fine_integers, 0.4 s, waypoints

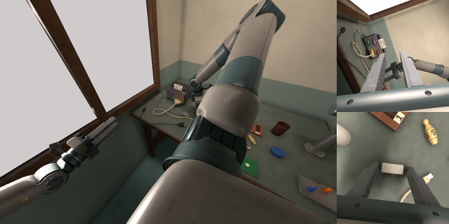R 161 -724 34, -25 -8 -96, -34 94 1, 64. L 476 -275 209, -3 -100 6, -17 6 98, 32. Camera 92 -78 592, 34 -66 -67, -89 -46 0
16142,-72353,3424,4951,-28322,582,6417,47593,-27469,20906,15035,-1531,1204,3184

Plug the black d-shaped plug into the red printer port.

19799,-67494,7889,4878,-26714,983,5817,47582,-27421,20916,15033,-1530,1202,3184
